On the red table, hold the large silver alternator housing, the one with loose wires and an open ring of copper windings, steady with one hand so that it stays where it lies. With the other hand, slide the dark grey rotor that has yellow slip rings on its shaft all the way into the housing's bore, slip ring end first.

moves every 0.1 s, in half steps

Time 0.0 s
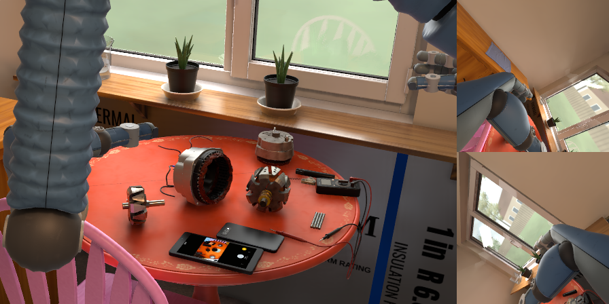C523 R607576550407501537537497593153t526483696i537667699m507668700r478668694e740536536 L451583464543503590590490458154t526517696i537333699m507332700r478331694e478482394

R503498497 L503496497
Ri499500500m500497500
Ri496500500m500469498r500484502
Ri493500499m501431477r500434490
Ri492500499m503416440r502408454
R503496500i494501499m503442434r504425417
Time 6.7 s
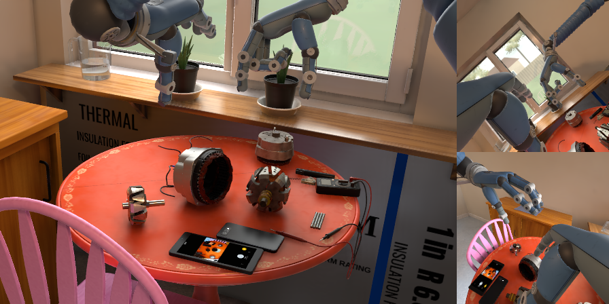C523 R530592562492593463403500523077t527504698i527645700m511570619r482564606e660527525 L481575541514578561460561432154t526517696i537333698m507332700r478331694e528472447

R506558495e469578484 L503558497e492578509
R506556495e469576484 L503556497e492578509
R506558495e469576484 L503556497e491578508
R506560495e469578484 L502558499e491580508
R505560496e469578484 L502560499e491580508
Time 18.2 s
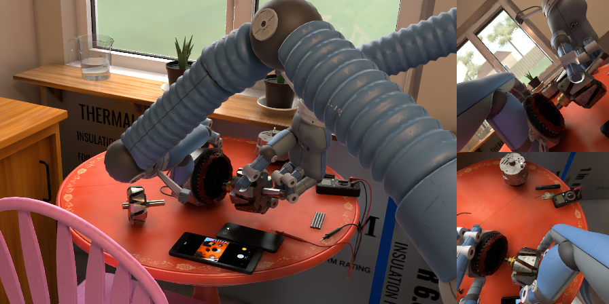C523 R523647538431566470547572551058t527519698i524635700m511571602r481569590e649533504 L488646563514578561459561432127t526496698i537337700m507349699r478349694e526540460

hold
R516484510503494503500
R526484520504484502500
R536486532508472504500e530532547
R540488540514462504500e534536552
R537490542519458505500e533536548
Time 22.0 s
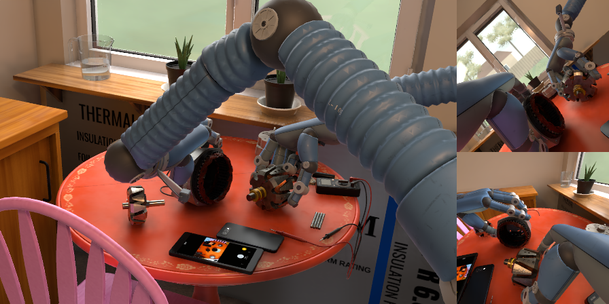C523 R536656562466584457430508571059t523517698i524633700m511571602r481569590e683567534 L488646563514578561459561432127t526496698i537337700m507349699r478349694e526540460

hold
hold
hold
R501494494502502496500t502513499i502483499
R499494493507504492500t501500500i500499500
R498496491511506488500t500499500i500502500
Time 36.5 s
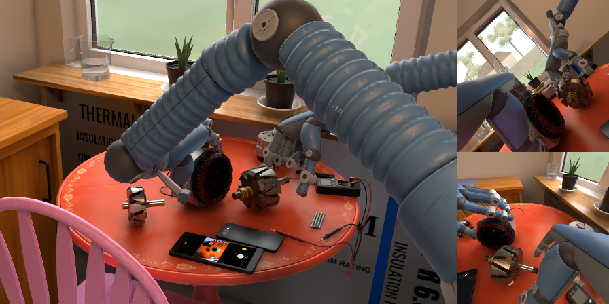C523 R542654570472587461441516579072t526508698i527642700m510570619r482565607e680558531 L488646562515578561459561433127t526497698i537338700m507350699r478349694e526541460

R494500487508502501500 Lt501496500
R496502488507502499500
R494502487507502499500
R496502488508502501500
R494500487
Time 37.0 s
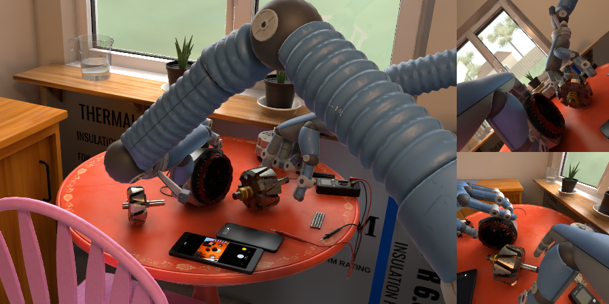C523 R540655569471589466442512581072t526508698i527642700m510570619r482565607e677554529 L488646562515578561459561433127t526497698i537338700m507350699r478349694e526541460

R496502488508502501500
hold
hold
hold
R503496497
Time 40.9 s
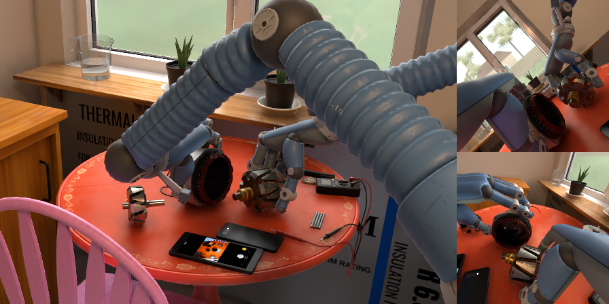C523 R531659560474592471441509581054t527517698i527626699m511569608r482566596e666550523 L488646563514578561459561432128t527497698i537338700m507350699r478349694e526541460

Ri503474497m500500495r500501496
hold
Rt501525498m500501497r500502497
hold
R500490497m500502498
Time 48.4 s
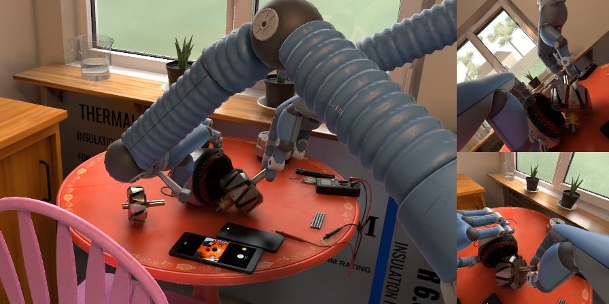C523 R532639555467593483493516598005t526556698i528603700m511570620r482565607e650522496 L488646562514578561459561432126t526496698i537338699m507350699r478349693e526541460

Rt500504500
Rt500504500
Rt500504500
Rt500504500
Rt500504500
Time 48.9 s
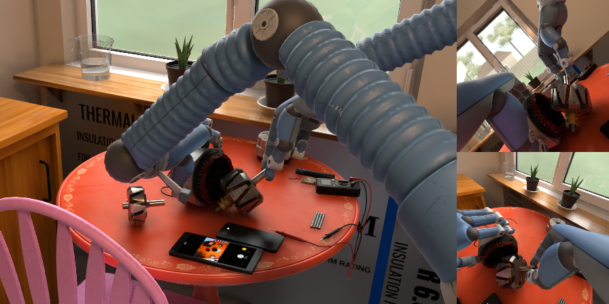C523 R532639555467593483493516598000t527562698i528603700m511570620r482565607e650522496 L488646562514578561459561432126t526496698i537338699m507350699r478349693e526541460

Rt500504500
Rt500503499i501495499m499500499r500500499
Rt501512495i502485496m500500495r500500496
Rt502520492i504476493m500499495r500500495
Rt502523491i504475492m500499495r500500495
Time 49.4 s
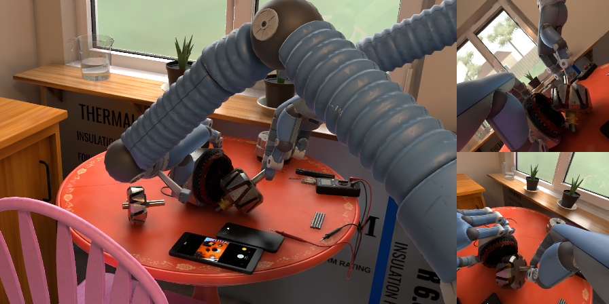C523 R532640555467593483493516598000t527565697i529601700m511569615r482565602e650522496 L488646562515578561459561432126t526496698i537338699m507350699r478349693e526541460

Rm500500495r500500495
Rm500500495r500500495
Rm500500495r500501496
Rm500500495r500501496
Rm500500495r500501496
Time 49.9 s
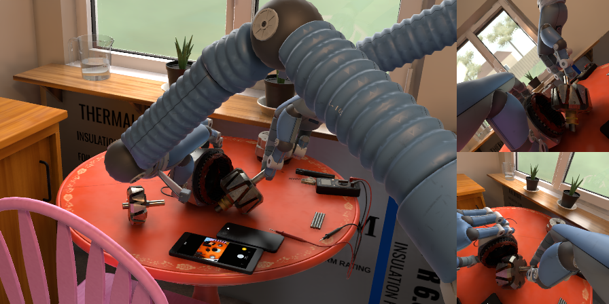C523 R532640555467593483493516598000t527565697i529601700m511570607r482566595e650522496 L488646562515578561459561432126t526496698i537338699m507350699r478349693e526541460

Rm500500495r500501496
R503494497
Rm500502497r500502497
hold
hold
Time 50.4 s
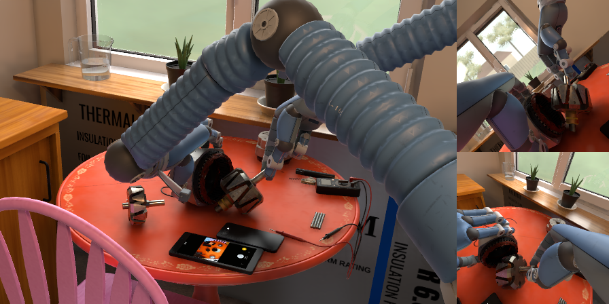C523 R532640555467593483493516598000t527565697i529601700m511572602r482568590e650522496 L488646562515578561459561432126t526496698i537338699m507350699r478349693e526541460

R508496504498492501500
R516498510498484501500e529528549
R526502520497474503500e550538572
R535506528497468503500e567550590
R539508536495464504500e577564600
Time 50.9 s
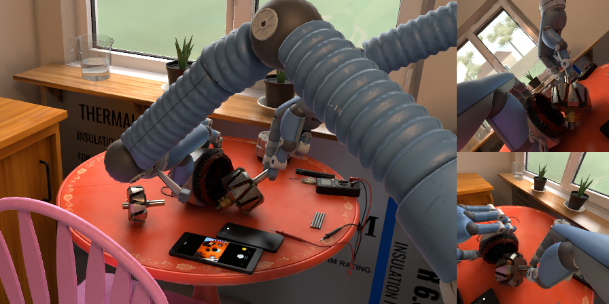C523 R534641557470593477480517596000t529565697i529601700m511572602r482568590e655524502 L488646562514578561459561432126t526496698i537338699m507350699r478349693e526540460

R538508538497460505500
R535508541497460505500
R535510544497458505500
R531510545497460505500
R528510547497460505500 Li500503501m500502500
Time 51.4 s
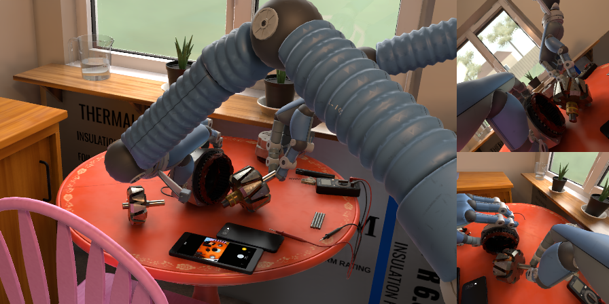C523 R539644563476591467454519587000t529565697i529601700m511572602r482568590e669537519 L488646562514578561459561432126t526496698i537338699m507350699r478349693e526540460

R523512548497460505500
R518512547495460507500
R512516547495460507500
R508518545495460507500
R505522542497462505500
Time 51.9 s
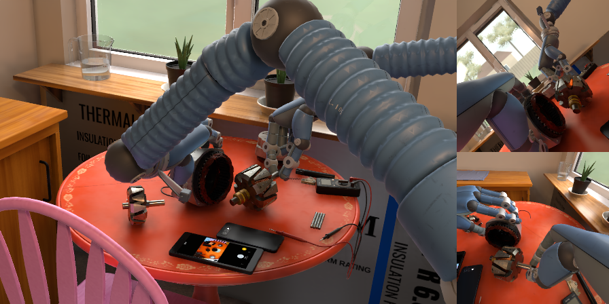C523 R541647571484589458432521570000t529565697i529601700m511572602r482568590e673558528 L488646563514578561459561432126t526496698i537338699m507350699r478349693e526540460

R504526537495464504500
R506524526495474504500
R508520517497484505500
R508512504
hold
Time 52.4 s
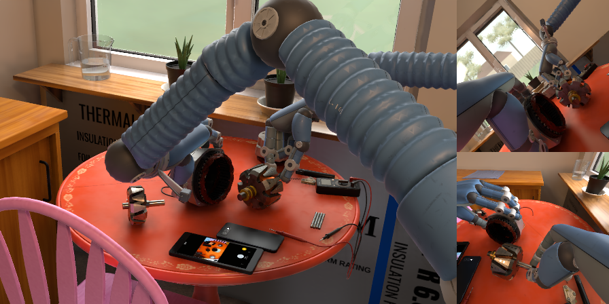C523 R542652576488588454422521559000t528565697i529601700m511572602r482568590e666573528 L488646563514578561459561432126t526496698i537338699m507350699r478349693e526540460

R503498495 L504496499
hold
hold
hold
Rt501516494i503482495 L502496499
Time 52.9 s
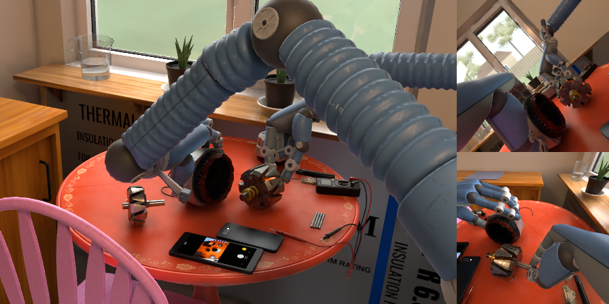C523 R542652576488588454422520560000t527565697i529601700m511572602r482568590e666574528 L488646563514578561459561432126t526496698i537338699m507350699r478349693e526540460

Rt500506498i501494498
Rt500499500i500501500
Rt501498500i500502500
Rt501497500i500503500
R502498493t500496500i499503500
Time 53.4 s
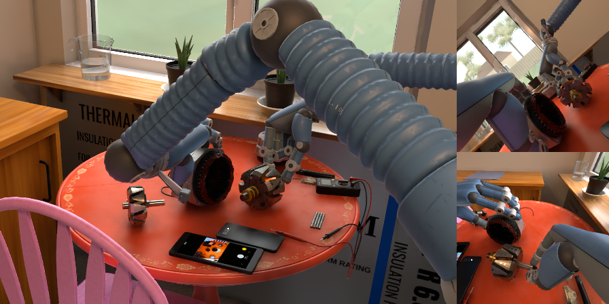C523 R541652576488588454422520559001t527561697i529604700m511572602r482568590e666573528 L488646562515578561459561432126t526496698i537338699m507350699r478349693e526540460

Rt500480500i498512500m500500503r500498507
Rt499473501i498519500m500497508r500496510
Rt500469501i499524500m500498512r500496511
Rt500472500i500525500m500499512r500499509
Rt500473500i500525500m500501509
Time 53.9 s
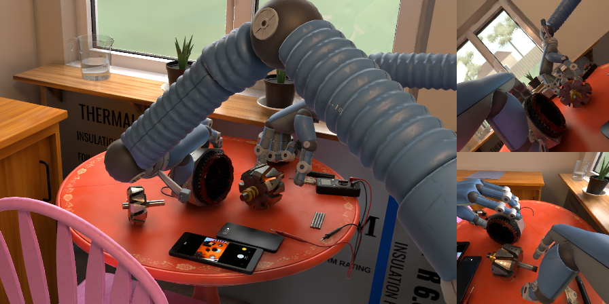C523 R541652576488588454422521559056t527521698i527637700m511569616r482564604e666574528 L488646562515578561459561432126t526496698i537338699m507350699r478349693e526540460

R505496496500500500500t500481500i500515500r500501503
Ri500504500
Ri500497500r500500501
Ri500496500
hold
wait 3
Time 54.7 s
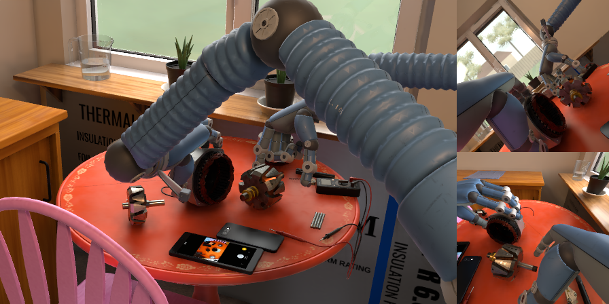C523 R541652576488588454422521559074t527506698i527643700m511570619r482565606e666574528 L488646563515578561459561432126t526496698i537338699m507350699r478349693e526540460

R503496495503500500500
R501498492505502503500
R498498488507502505500
R497500487507502505500
R496500485507502505500 Lt501496501i499503501
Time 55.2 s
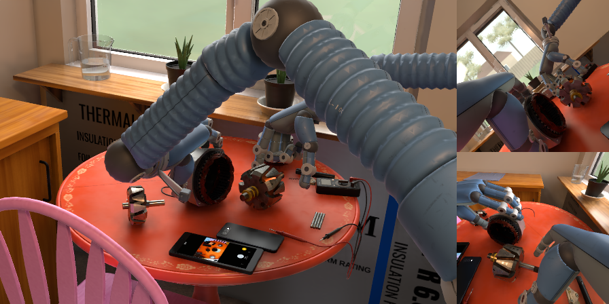C523 R540653575486589457422517560074t527506698i527643700m511570619r482565606e669572529 L488645563515578561459561432126t526496698i537338699m507350699r478349693e526540460

R497502487508502504500
R496500488508502504500e501514502
R496500488509502505500e503510503
R496500485
R497500487507500505500
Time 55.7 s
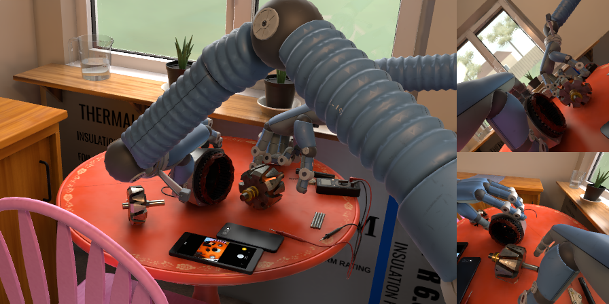C523 R539654573483591462423512562074t527506698i527643700m511570619r482565606e673570530 L488645563515578561459561432126t527496698i536338699m507350699r478349693e526540460

R497500487507502505500
R497500487507502505500
R496502485508502507500
R496500485509500505500
R496500485508500504500
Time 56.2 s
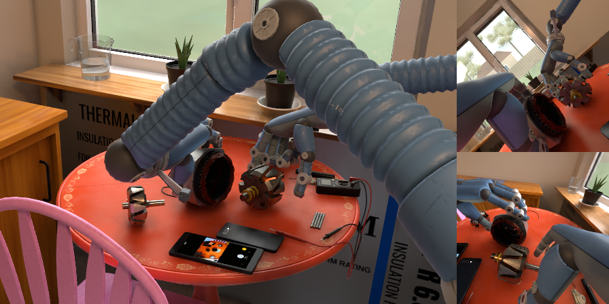C523 R538655571480592466423507563074t527506698i527643700m511570619r482565606e675567531 L488645563515578561459561432125t527495698i536338699m507350699r478349693e526540460

R497500487508500504500
hold
hold
hold
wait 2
R497498490 Lt499497500i501504501
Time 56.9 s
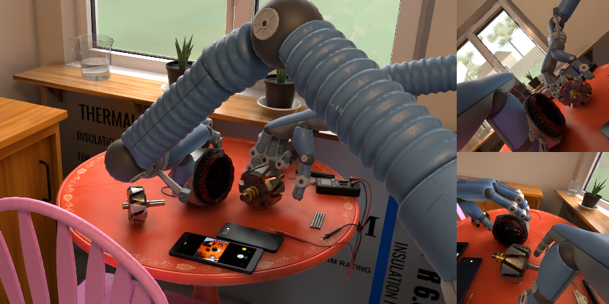C523 R537655570479593469423503564074t527506698i527643700m511570619r482565606e676564531 L488645563515578561459561432125t527495698i536338699m507350699r478349693e526540460

R489502483
R483504475
R479506471502498499500
R478508469
R479510468503496497500
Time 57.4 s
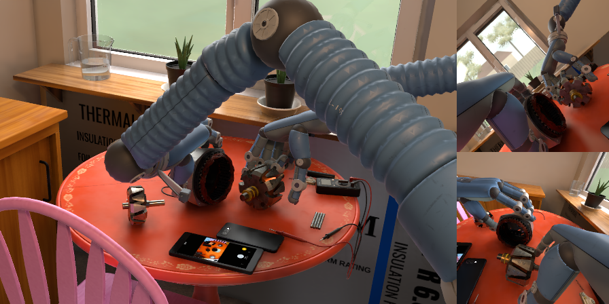C523 R533657566479593469423504563074t527506698i527643700m511570619r482565606e673564530 L488645563515578561459561432125t527495698i537338699m507350699r478349693e526540460

R484510474
R489506480
hold
R498502491
Rm499500501
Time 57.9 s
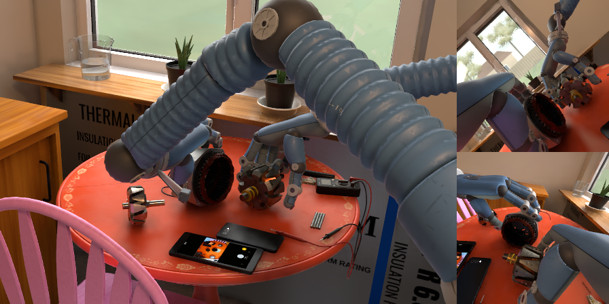C523 R531658563480593470422504562074t527506698i527643700m511570619r482565606e670563528 L488645563515578561459561432125t526496698i537339700m507350699r478349693e526540460

hold
Rr500500501
hold
hold
hold
R506504498498502501500t500503500i500496500
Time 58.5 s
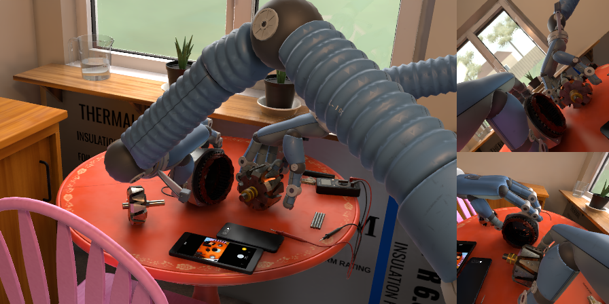C523 R531658563481593470422503562074t527507698i527643700m510570619r482565606e670563528 L488645562515578561459561432125t526496698i537339700m507350699r478349693e526541460

R506504498498504501500
Ri500496500
Rt500503500i500496500
Ri500496500
Rt500503500i500496500
Rt500503500i500496500
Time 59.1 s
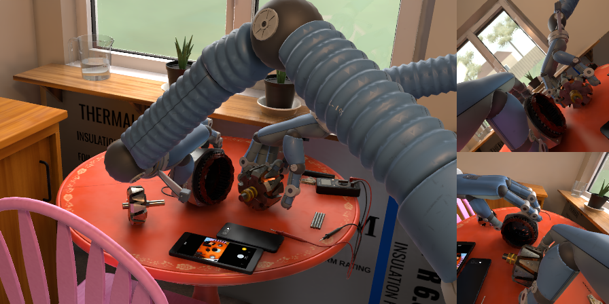C523 R531658563480594471423503563066t527511698i527636700m510570619r482565606e670562528 L488645562515578561459561433125t526496698i537339700m507350699r478349693e526541460

Rt500503500i500501500
R506504498t500503500
Rt500503500
Rt500503500
Rt500503500i500501500
Rt500503500
Rt500503500
Rt499503500i500501500
Rt499503500
Rt500500499i500499500
Rt501508499i501490500m501500498r500500497
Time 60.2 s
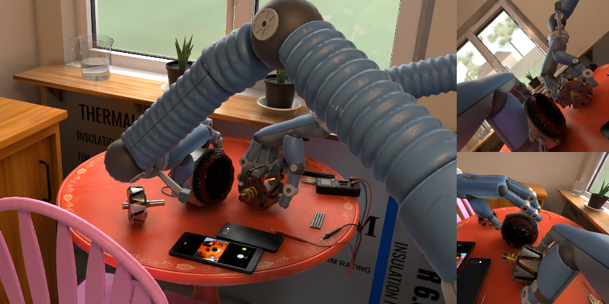C523 R531658563480594471423503563058t527519698i527637700m510570619r482565606e670562528 L488645562515578561459561433125t526496698i537339700m507350699r478349693e526541460

Rt501517498i502481499m501500495r500500495 Lt501496501i499502501
Rt501525497i502476498m500500495r500500495
Rm500500495r500500495
Rt501529497i502475498m500500495r500501496
Rm500500495r500501496
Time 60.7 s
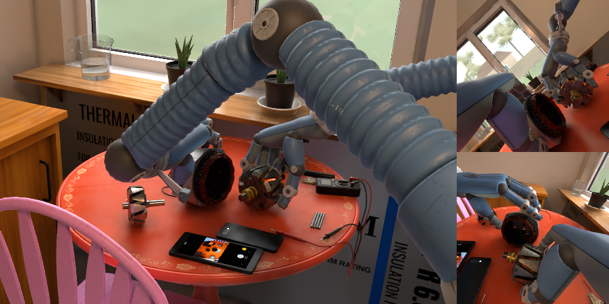C523 R531659563480593470423504563052t527523698i527631700m511570610r482566598e670563528 L488645563515578561459561432125t527495699i536338700m507350699r478349693e526540460

Rm500500495r500501496
R504496499m500500495r500501496
Rm500500495r500501496
Rm500501496r500501496
hold
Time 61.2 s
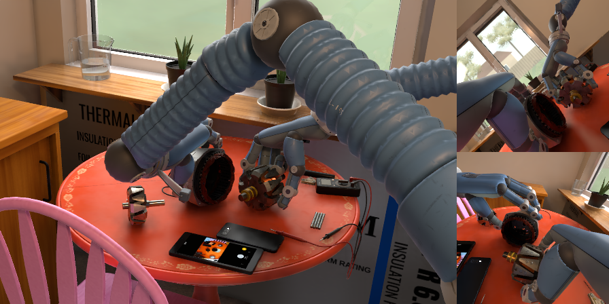C523 R531659563480593470423504564052t527523698i527632700m511571603r482568591e670563528 L488645563515578561459561432125t527495699i536338700m507350699r478349693e526540460

Rm500502498r500502498
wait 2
R504494499498500504500
R504492499495500507500
R503488500
R503482500494498505500
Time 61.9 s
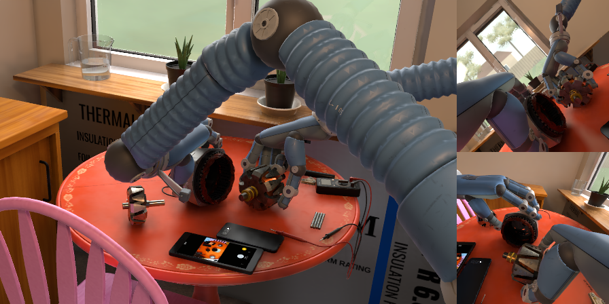C523 R531659563478592468423503563053t527523698i527632700m511572601r482569590e672564529 L488645563515578561459561432125t527495699i536338700m507350699r478349693e526540460

R503478500495498504500
R502474499494500505500
R503472495494506502500
R504472489493514501500e495496497 Lt499497500i501504501
R505472483492522496500
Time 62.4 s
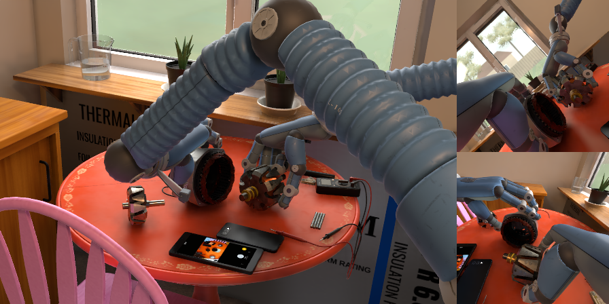C523 R531659562478591466424506565053t525523698i526632700m511572601r482570590e672564529 L488646563515578561459561433125t527495699i537338700m507350699r478349693e526540460

R504472479491528495500
R505474478488532492500
R505476478488532492500
R505478481488530492500
R506478485489526493500
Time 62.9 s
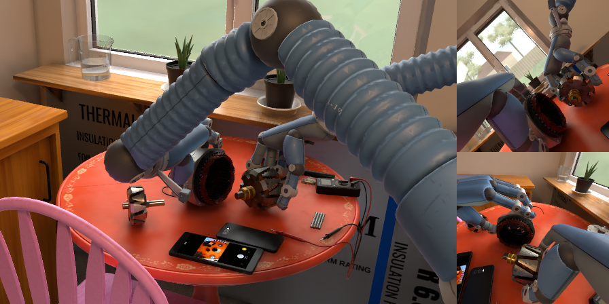C523 R532657558476590464439515578053t525523698i526632700m511572601r482570590e668552524 L488645563515578561459561432125t526495698i537339700m507350699r478349693e526540460

R507468492
hold
R506472501498504501500
hold
hold
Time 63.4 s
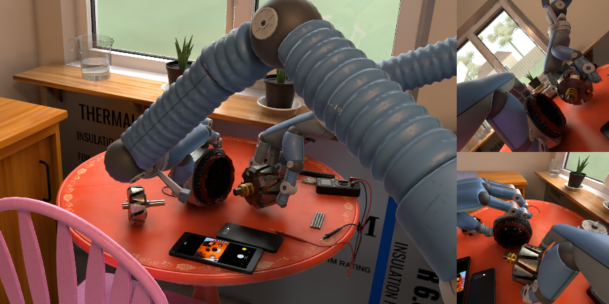C523 R532655557476590463446519582053t525523698i525632700m511572601r482570590e665548522 L488645563515578561459561433125t526496698i537339700m507351699r478349693e526540460

R504484499499500506500
hold
hold
hold
R502482496495506504500
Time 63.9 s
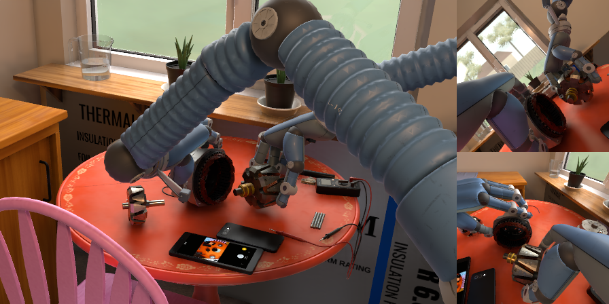C523 R532656557475589463446518582053t525523698i525632700m511572601r482570590e666548522 L488645563515578561459561433125t526496698i537339700m507351699r478349693e526540460

R502482490493514503500 Lt501496500i499502500
R502480483487524500500
R504480479484532500500
R504478476482536497500e461486477
R503478475482540497500e459486474
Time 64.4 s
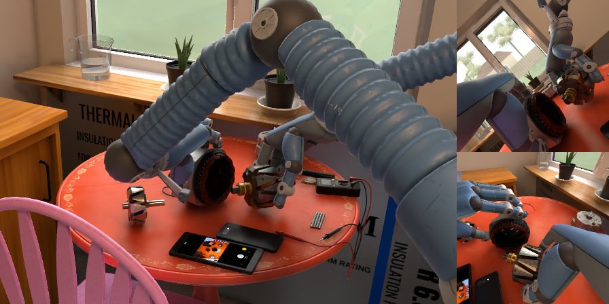C523 R531655554470586460459526587053t525524698i525632700m511572601r482570590e663543519 L488646563515578561459561433125t527495698i537339699m507350699r478349693e526540460

R503478475481540495500e459490474
R503478475481542495500e460492476
R503478475482540497500e461494477
R502476478482540497500e463496479
R501478479485538497500e465500482
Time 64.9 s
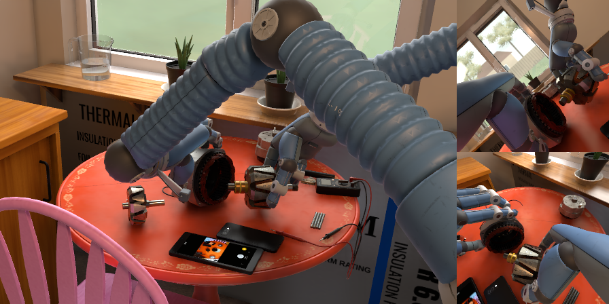C523 R531654549462582458485540591053t526524698i525633700m511572601r482570590e657537512 L488646563515578561459561432125t527495698i537339699m507350699r478349693e526540460

R501478482485534497500e465504485
R500478484488528497500e468510489
R503480488490522498500e474512493
R502480490e480516501
Re488516504
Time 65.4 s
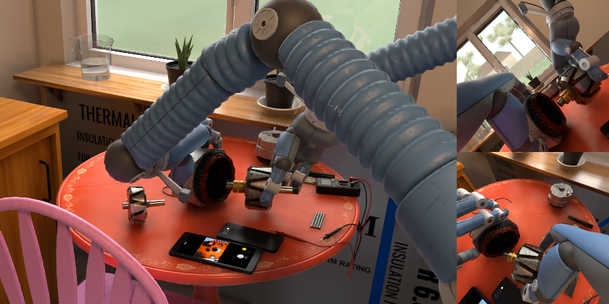C523 R530653546457580458504548587052t526524698i525633700m511572601r482570590e653536508 L488646563515578561459561432125t527495698i537339699m507350699r478349693e526540460

hold
hold
R506484501504500505500
hold
hold
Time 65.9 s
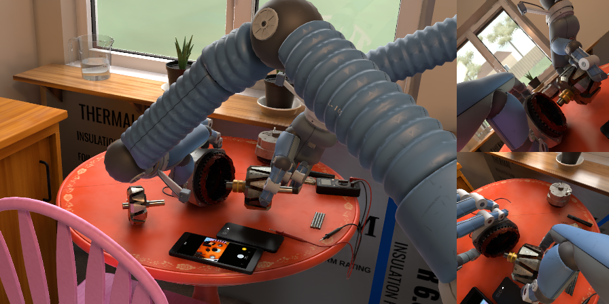C523 R530652545457580458505548587052t526524698i525634700m511572601r482570590e653535508 L488646563515578561459561432125t527495698i537339699m507350699r478349693e526540460

hold
R503482497500504500500
R499478493495510497500
R497476487489520496500
R496474483486530498500
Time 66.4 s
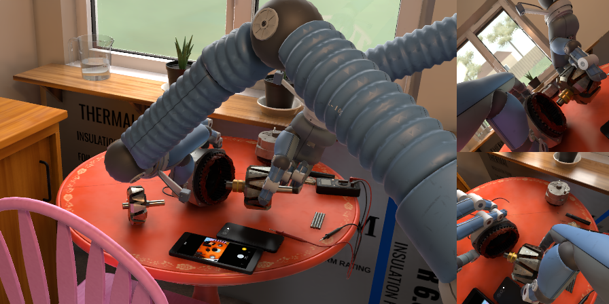C523 R529652545457580458508550586052t526525698i525634700m511572601r482570590e652536507 L488646563515578561459561432125t527495698i537339699m507350699r478349693e526540460

R497476480484536500500 Lt499497500i501503501
R495476478483540501500
R492476481481542502500e473520496
R492476481480542503500e475522497
R492478481481542505500e477522500
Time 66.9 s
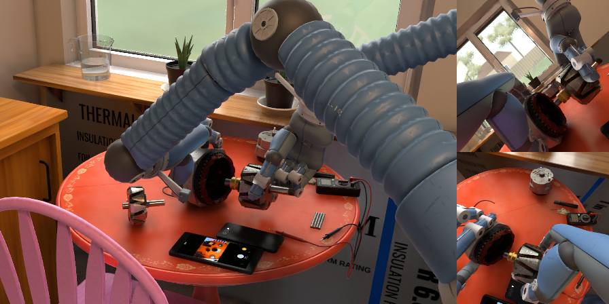C523 R527649541447575460532561572052t527525698i525634700m511572601r482570590e649535504 L488646563515578561459561432125t526496698i537339700m507350699r478349693e526540460

R493478482482540507500e478516498
R495476484485538507500e480512498
R496478488488532507500e480512498
R500480490494522505500e483514501
Re484518503
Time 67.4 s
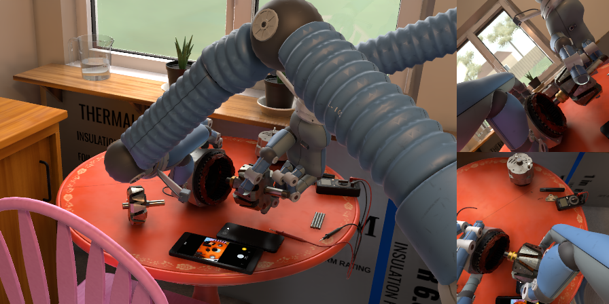C523 R524648538436569465545570556052t528526698i525635700m511572601r482570590e648535503 L488646563515578561459561433125t526496698i537339700m507351699r478349693e526540460

hold
hold
hold
R506486501
hold
hold
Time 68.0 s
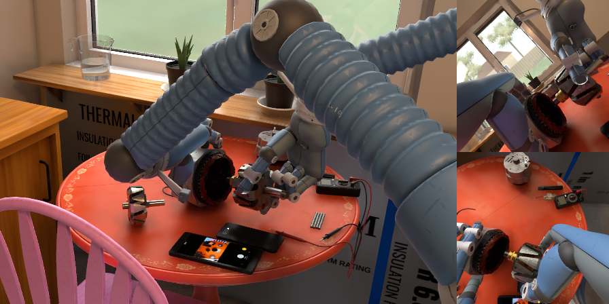C523 R523648538435568466546571553052t528526698i525635699m511572601r482570590e648535503 L488646563515578561459561432125t526496698i538339700m507351699r478349693e526541460

R506486501506500501500
hold
R507486502
hold
R506486501504500499500
R506486501 Lt501496501i499502501
hold
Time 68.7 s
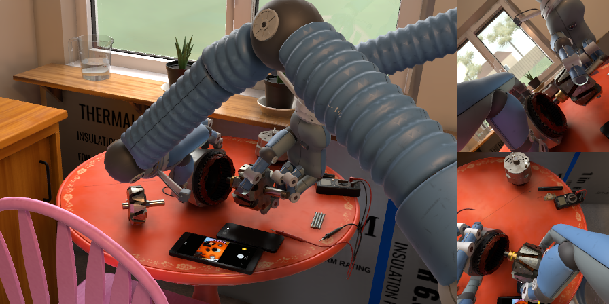C523 R524648538435568467547570553052t528526698i525635699m511572601r482570590e648535503 L488646563515578561459561432125t526496698i537339700m507351699r478349693e526541460

hold
R497486500505502503500
R490488500502502506500
R481490505503502507500
R473490511502502506500
